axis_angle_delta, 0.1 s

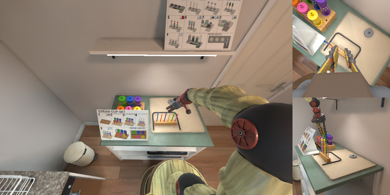R 524 -3 259, 33 23 -92, 62 -79 2, 22. Base. Camera 53 192 916, 67 0 -74, 1 -100 0

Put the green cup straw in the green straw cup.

position: -1.2 -3.9 -1.9; rotation: 0.31 -0.23 -0.92 5.7
base: 0.0 0.0 0.0
